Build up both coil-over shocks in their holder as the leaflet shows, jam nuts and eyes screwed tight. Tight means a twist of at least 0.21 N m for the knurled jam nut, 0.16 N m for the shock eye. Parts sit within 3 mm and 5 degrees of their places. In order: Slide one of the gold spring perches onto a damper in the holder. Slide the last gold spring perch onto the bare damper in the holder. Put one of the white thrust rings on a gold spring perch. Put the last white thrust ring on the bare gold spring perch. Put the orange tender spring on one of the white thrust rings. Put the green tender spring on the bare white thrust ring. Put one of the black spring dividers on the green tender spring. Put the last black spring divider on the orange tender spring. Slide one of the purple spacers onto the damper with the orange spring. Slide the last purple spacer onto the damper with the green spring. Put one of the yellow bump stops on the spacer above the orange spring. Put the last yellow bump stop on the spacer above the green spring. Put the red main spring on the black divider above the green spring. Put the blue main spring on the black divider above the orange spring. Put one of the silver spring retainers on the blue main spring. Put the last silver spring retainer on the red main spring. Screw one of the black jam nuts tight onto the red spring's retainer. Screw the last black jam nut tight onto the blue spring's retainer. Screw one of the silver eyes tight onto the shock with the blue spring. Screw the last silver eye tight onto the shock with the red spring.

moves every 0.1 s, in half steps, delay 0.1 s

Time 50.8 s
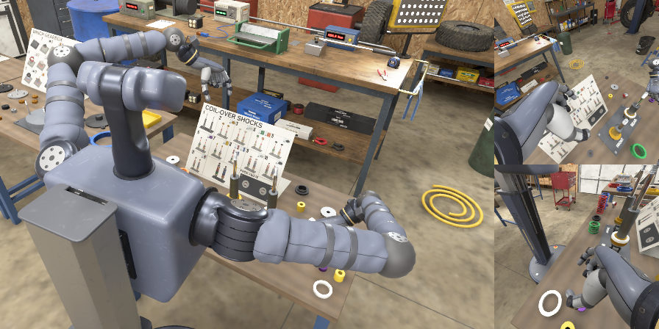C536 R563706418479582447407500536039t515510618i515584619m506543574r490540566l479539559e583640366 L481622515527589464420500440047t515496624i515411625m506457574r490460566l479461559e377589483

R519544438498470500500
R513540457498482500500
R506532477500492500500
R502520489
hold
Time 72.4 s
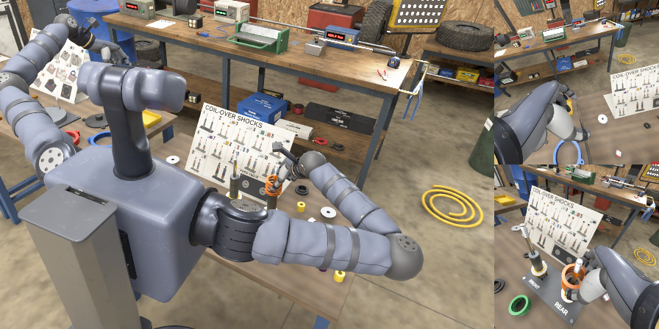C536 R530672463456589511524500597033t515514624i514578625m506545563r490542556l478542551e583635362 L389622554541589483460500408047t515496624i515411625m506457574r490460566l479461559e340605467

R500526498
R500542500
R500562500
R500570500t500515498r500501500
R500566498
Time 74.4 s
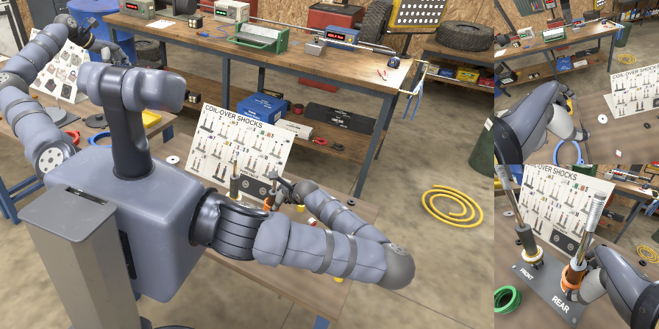C536 R530696463456589511524500597036t514512624i515580626m506545563r490543556l478542551e582643362 L389622554541589483460500408047t515496624i515411625m506457574r490460566l479461559e340605467

Rt500492500i500508500m500499505r500498503l501498502
R500498500t500494500m500499506r501497504l500499502
Rm500500506r500498506l501498505
Rt501499500m500500506l500500504
Rm500500505l500499502
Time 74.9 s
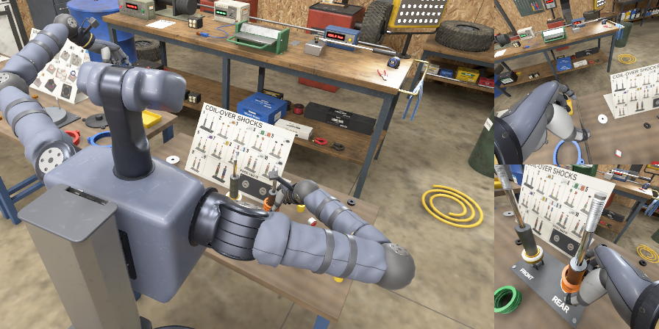C536 R530696463456589511524500597047t514505624i515589626m506544569r490540562l478540555e582643362 L389622554541589483460500408047t515496624i515411625m506457574r490460566l479461559e340605467

Rr500500502l500500502
Rm500500502r500500502
Rr500500502
Rr500500502l501500502
R502500500t500499500i501501500
R510494498
R518484497i500501500
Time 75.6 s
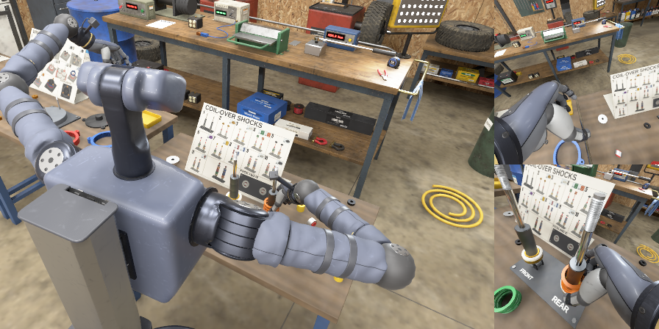C536 R531696463456589511524500597048t515504624i515589626m506544574r490540566l479539559e582643362 L389622554541589483460500408047t515496624i515411625m506457574r490460566l479461559e340605467

R526462495
R528438495
R518414497
R508400501e505464495
R498396502500496500500
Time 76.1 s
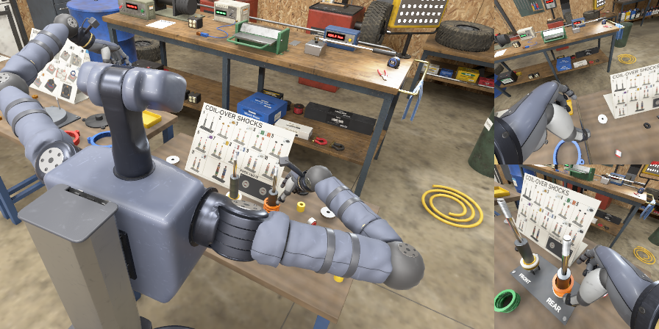C536 R536679462456589511524500597049t515504624i515590626m506544574r490540566l479540559e583637358 L389622554541589483460500408047t515496624i515411625m506457574r490460566l479461559e340605467

R491396504500492500500
R482398503500490500500
R476398502498488500500
R464404502498484502500
R454412502500482502500
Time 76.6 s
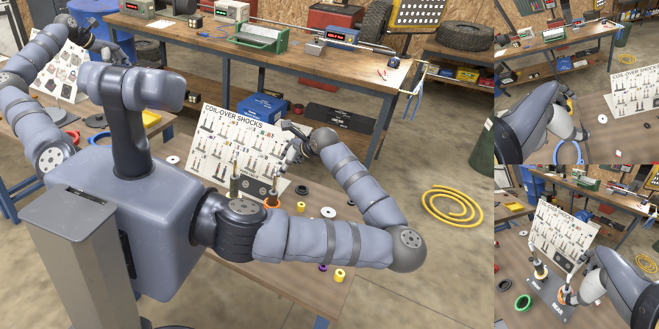C536 R532651463456589507515500599049t515504624i515590626m506544574r490540566l479540559e584631364 L389622554541589483460500408047t515496624i515411625m506457574r490460566l479461559e340605467

R443438498500484500500
R434468494500484500500
R427506491500482500500
R427540489500482500500e497508527
R432566486500480500500
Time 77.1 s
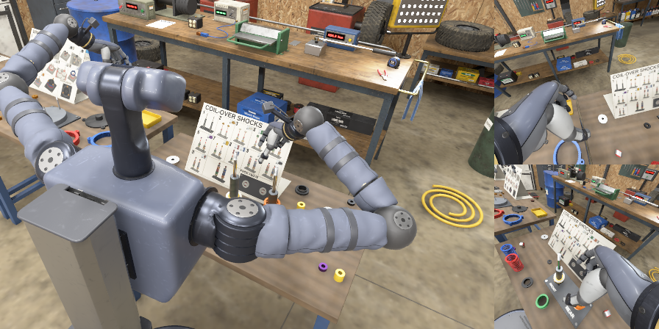C536 R514642461455589500499500600049t515504624i515590626m506544574r490540566l479540559e583629377 L389622554541589483460500408047t515496624i515411625m506457574r490460566l479461559e340605467

R443580486500480500500
R449592487500480502500
R455596486500478502500
R461598487500480500500
R465598488500482500500
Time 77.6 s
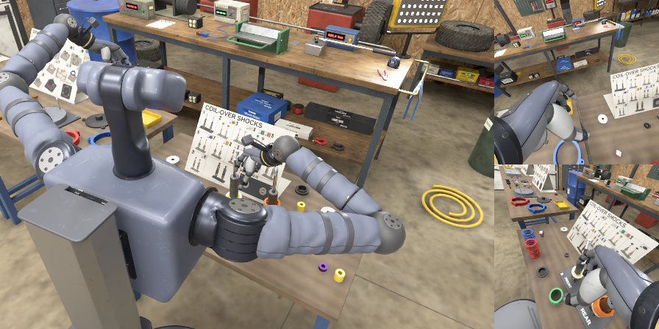C536 R499666457456589490479500598049t515504624i515590626m506544574r490540566l479540559e582638381 L389622554541589483460500408047t515496624i515411625m506457574r490460566l479461559e340604467

R467598488500482500500
R472600489500484500500
R476600490500486500500e489538504
R480596491500488500500
R484584493502492500500
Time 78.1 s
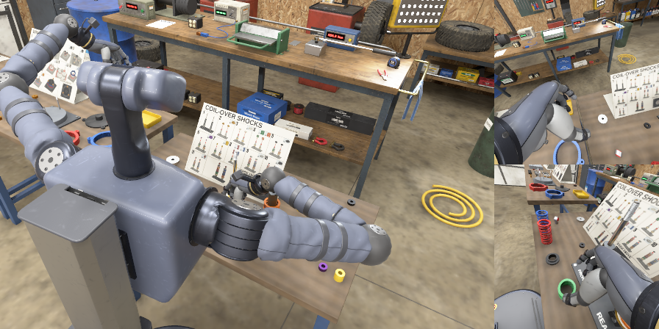C536 R491694454458589483464501593049t515504624i515590626m506544574r490540566l479540559e579650383 L389622554541589483460500408047t515496624i515411625m506457574r490460566l479461559e340605467

R491570494
R495550497
R498532498
hold
R500504500
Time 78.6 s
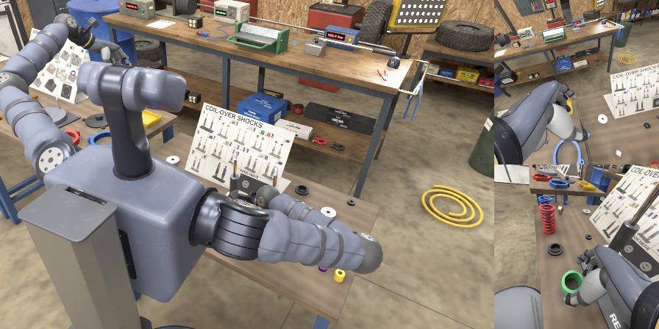C536 R489709453458589483462500592049t515504624i515590626m506544574r490540566l479540559e576658382 L389622554541589483460500408047t515496624i515411625m506457574r490460566l479461559e340605467

hold
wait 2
R500508500
R500520500
R500528500
R500530500t500504500i500497500
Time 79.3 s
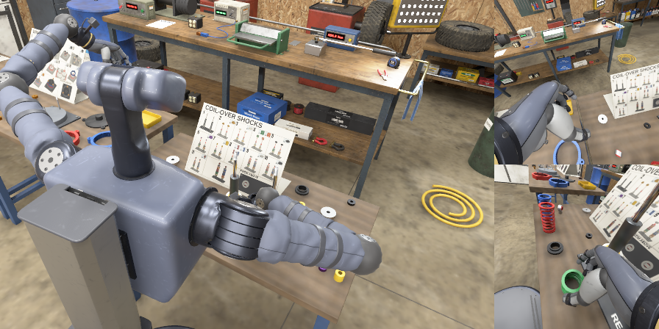C536 R489711453458589483462500592049t515504624i515590626m506544574r490540566l479540559e575659382 L389622554541589483460500408047t515496624i515411625m506457574r490460566l479461559e340605467

R502528500i500496500
R502524500498500500500t500504500
Rt499500500i500501500
R500502500t500505500i500496500m500500499r500500499
R500500500t500502500i500497500m500499500r500501500
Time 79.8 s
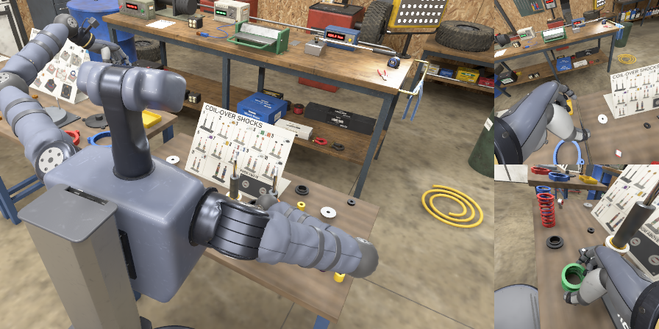C536 R489718453458589482462501592043t515507624i515587626m506544574r490540566l479540559e574662382 L389622554541589483460500408047t515496624i515411625m506457574r490460566l479461559e340605467

Rt500510500i500489500r500500501
Rt500502500i500498500r500500501
Rt501508499i501493499m500500498r500500498l500500498
Rt501512499i501489499m500500497r500500497
Rt501513498i501487498m500500497r500500497l501500497
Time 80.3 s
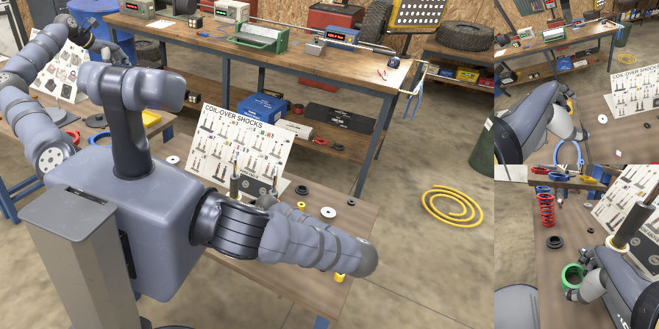C536 R489718453458589482462501592033t515514624i515579625m506543573r490540565l479540558e574662382 L389622554541589483460500408047t515496624i515411625m506457574r490460566l479461559e340605467

Rt501515498i501485498m500500497r500500497
Rt501515498m500500497r500500497l501500498
Rm500500497r500500497l500500498
Rm500500497r500500497l500500498
R500492500
R500480500m500500497r500501497l500501498
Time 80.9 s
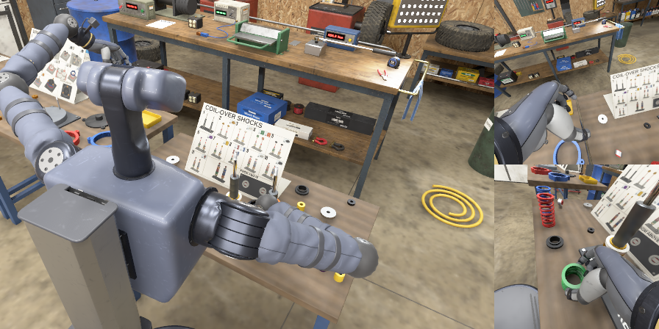C536 R489718453458589482462501592031t515515624i515579625m506543568r490540560l479540554e574662382 L389622554541589483460500408047t515496624i515411625m506457574r490460566l479461559e340605467

R498462502
R495442505
R492426510500504500500m500501498r500501499l500501498
R490416512500510500500
R488406514500516500500e506472523
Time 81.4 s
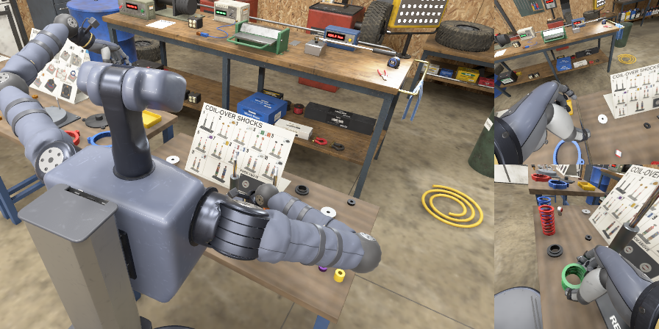C536 R488705454458589483463501593032t515515624i515579625m506543564r490541557l478541552e575658384 L389622554541589483460500408047t515496624i515411625m506457574r490460566l479461559e340605467

R487400519500522500500m500501499r499501499e504470532
R485396521500526500500e501472538
R486396523500528502500e496472545
R488396523500530502500e489466555
R490396524500532500500e489458561
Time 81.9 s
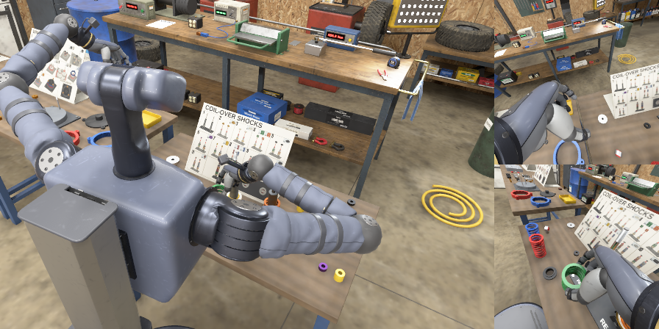C536 R485678460455589493484500599032t515515624i515579625m506545563r490542556l478542551e576650393 L389622554541589483460500408047t515496624i515411625m506457574r490460566l479461559e340605467

R492394526500534500500
R495396527500534500500
R499398531500532500500
R506398533500532500500
R514406534500528500500
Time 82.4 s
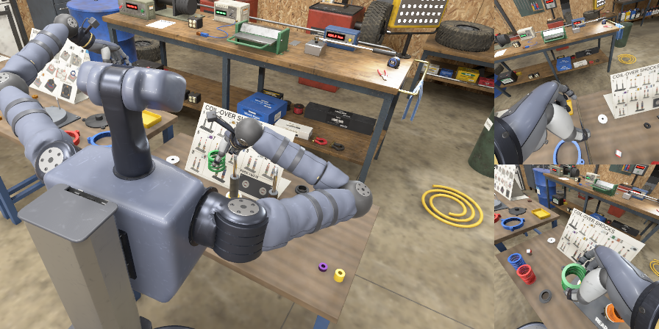C536 R483649468455589507515500599032t515515624i515579625m506545562r490542556l478542551e571637410 L389622554541589483460500408047t515496624i515411625m506457574r490460566l479461559e340605467

R523422537500524500500
R535452536500520500500
R544486533500516500500
R547516526500514500500e515508479
R540542519500512500500e518522474
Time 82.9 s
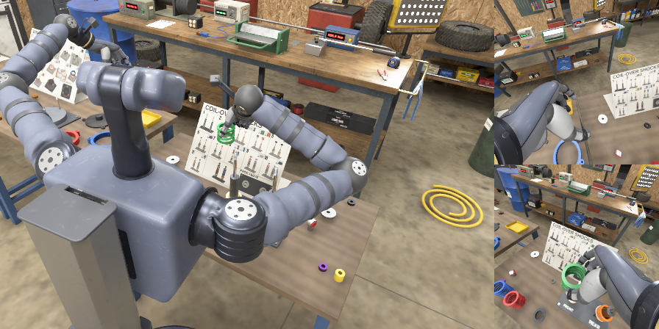C536 R491633478457589517537500593032t515515624i515579625m506545562r490542556l478542551e569626416 L389622554541589483460500408047t515496624i515411625m506457574r490460566l479461559e340605467

R529548513500508500500e511524480
R513536506
R505522503
hold
hold
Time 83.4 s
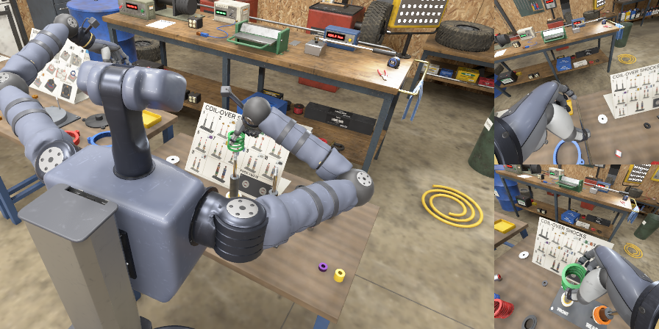C536 R498643481458589519542501591032t515515624i515579625m506545562r490542556l478542551e571631411 L389622554541589483460500408047t515496624i515411625m506457574r490460566l479461559e340604467

hold
hold
hold
R500510498
R500524498
R502546498500502500500
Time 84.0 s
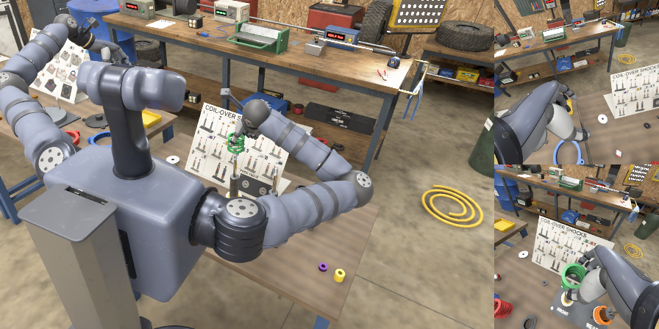C536 R497645481459589519542500591032t515515624i515579625m506545562r490542556l478542551e571632411 L389622554541589483460500408047t515496624i515411625m506457574r490460566l479461559e340604467

R502566498
R502578500
R500580500
R500572498e503534481
R500560498e503526483
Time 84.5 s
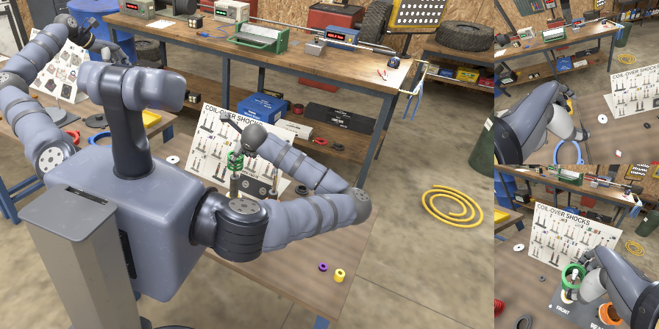C536 R498664481459589519543501590032t515515624i515579625m506545562r490542556l478542551e572642407 L389622554541589483460500408047t515496624i515411625m506457574r490460566l479461559e340604467

R500542500
R500528500
R500522500
R500526498
R502544498
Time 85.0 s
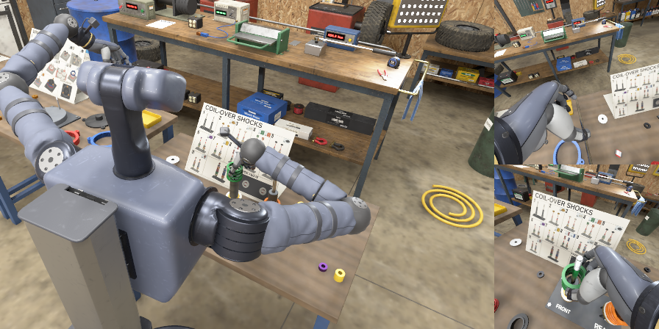C536 R498674481459589519543500590032t515515624i515579625m506545562r490542556l478542551e572648404 L389622554541589483460500408047t515496624i515411625m506457574r490460566l479461559e340604467

R502560500
R500570500
R500568500e495528485
R500552498e498518488
R500532498
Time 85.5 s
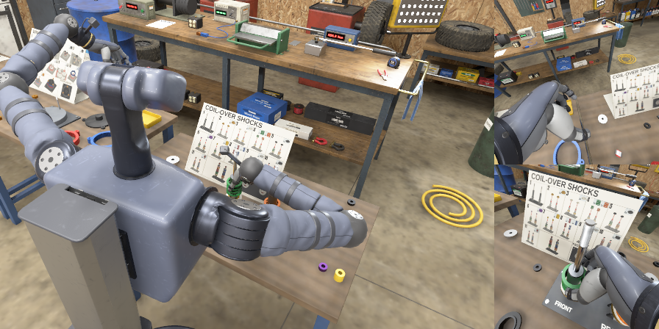C536 R498691481459589519543501590032t515515624i515579625m506545562r490542556l478542551e571656400 L389622554541589483460500408047t515496624i515411625m506457574r490460566l479461559e340604467

R500520500
R500512500
R500506500
hold
hold
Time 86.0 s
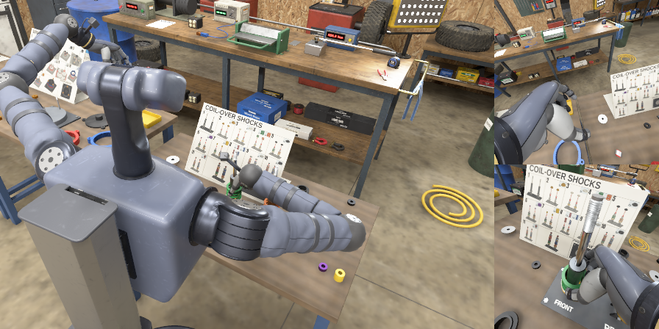C536 R498696481459589519543501590033t515514624i515579625m506545562r490542556l478542551e570658399 L389622554541589483460500408047t515496624i515411625m506457574r490460566l479461559e340604467

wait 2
R500500500t500508499i501493499
Rt500501500i500499500
Rt500498500i500501500
Rt500497500i500502500
Rt500496500i500503500
Rt500493500i500508500m500499503r500499502l500499501
Rt500493500m500499507r501497503l501498505
Rm500498507r500499506l500499504
Rm500500506r500500504l500499502
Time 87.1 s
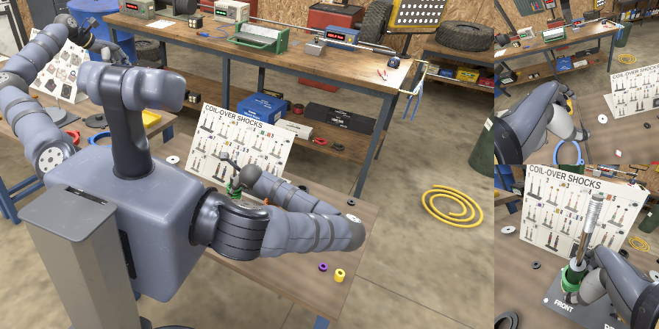C536 R498696481459589519543500590046t515506624i515588625m506544568r490540559l478540554e570658399 L389622554541589483460500408047t515496624i515411625m506457574r490460566l479461559e340604467

Rm500500505r500500503l500499504
Rr500500502l501499504
Rm500500502r500500502l501500504
Rr500500502
Rr500500502
Rr500500502
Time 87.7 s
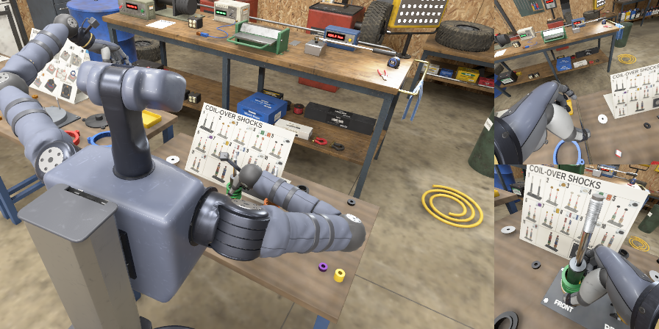C536 R498696481459589519543501590047t515504624i515589625m506543574r490540565l479539560e570658399 L389622554541589483460500408047t515496624i515411625m506457574r490460566l479461559e340604467

R505496495t500499500i500502500
R512488490
R518474478t500499500
R524456461
R520448452500498500500
R510452454500496500500
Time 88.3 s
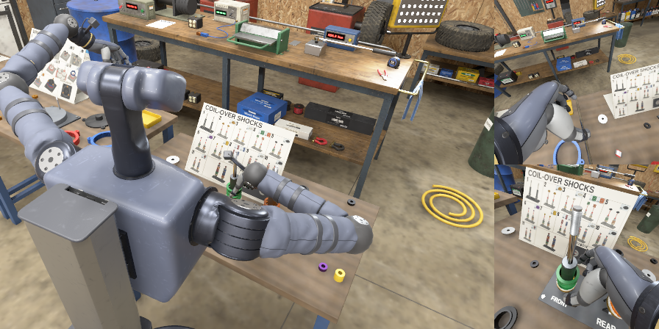C536 R502688475459589519543500590049t515503624i515590625m506543574r490540566l479539560e575653391 L389622554541589483460500408047t515496624i515411625m506457574r490460566l479461559e340604467

R499460458500490500500
R489466463500480500500
R484470466500470500500e515466479
R478474467500464500500
R472478468500462500500
